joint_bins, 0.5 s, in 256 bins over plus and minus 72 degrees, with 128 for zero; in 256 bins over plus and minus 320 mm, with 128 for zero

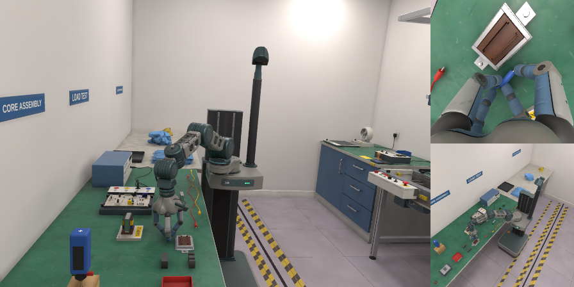R joints 25 7 60 57 -4 68 61, 633 -322 24, -7 7 -100, -1 -100 -7, 4, tips 0 -12 159, 45 0 157, 0 11 157, -32 0 158. Torso joints 575. Base. Camera 1808 -324 607, -97 14 -18, 13 99 6

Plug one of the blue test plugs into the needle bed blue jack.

128 128 124 127 127 133 129 0 128 128 127 128 128 128 128 127 128 128 128 128 128 128 128 128
